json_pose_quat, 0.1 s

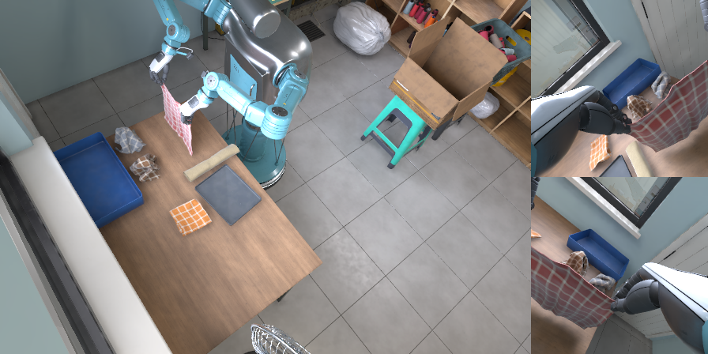R 470 -130 275, 2 9 -100, 100 -4 1, 0, tips 13 43 125, 17 51 125, 3 49 125. L 480 90 272, 1 -9 -100, -100 4 -2, 0, tips 17 -42 126, 26 -47 125, 5 -47 125. Base. Camera 932 908 1505, -39 -31 -87, -78 61 13
{"right": {"position": [0.470, -0.130, 0.275], "rotation": [0.025, -0.721, -0.692, -0.036], "gripper": 0.000, "thumb": [0.013, 0.043, 0.125], "index": [0.017, 0.051, 0.125], "middle": [0.003, 0.049, 0.125]}, "left": {"position": [0.480, 0.090, 0.272], "rotation": [0.026, 0.690, -0.722, 0.035], "gripper": 0.000, "thumb": [0.017, -0.042, 0.126], "index": [0.026, -0.047, 0.125], "middle": [0.005, -0.047, 0.125]}, "base": [0.000, 0.000, 0.000]}

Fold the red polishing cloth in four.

{"right": {"position": [0.493, -0.131, 0.271], "rotation": [0.025, -0.721, -0.692, -0.037], "thumb": [0.018, 0.066, 0.116], "index": [0.019, 0.037, 0.119], "middle": [0.004, 0.043, 0.122]}, "left": {"position": [0.502, 0.089, 0.269], "rotation": [0.030, 0.691, -0.722, 0.036], "thumb": [0.017, -0.067, 0.116], "index": [0.019, -0.036, 0.119], "middle": [0.005, -0.040, 0.122]}}
